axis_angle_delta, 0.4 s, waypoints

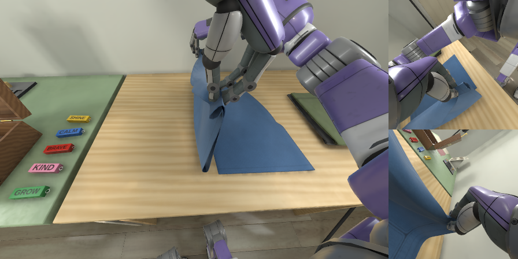R 704 -254 152, 42 9 -91, 31 92 23, 2, tips 14 34 125, 21 50 125, 7 52 126, -13 47 121. L 323 -122 254, 8 21 -98, 36 91 22, 0, tips 14 -42 124, 19 -57 124, 4 -57 126, -12 -52 121. Base. Head -22 52. Camera 188 -28 376, 57 -23 -79, -37 -93 0

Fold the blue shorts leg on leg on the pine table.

right position: 0.8 2.4 -0.1; rotation: 0.64 -0.15 0.76 0.7; gripper: 0.0; thumb: 0.5 3.7 -1.8; index: -0.3 -2.3 -1.2; middle: -0.2 -1.3 -0.7; ring: 0.0 0.0 0.1
left position: 0.7 2.2 0.0; rotation: 0.04 0.17 0.98 0.4; gripper: 0.0; thumb: 0.5 -3.2 -1.7; index: 0.1 1.6 -0.7; middle: 0.1 1.2 -0.6; ring: 0.0 0.0 0.0
base: -0.5 -1.9 -0.2
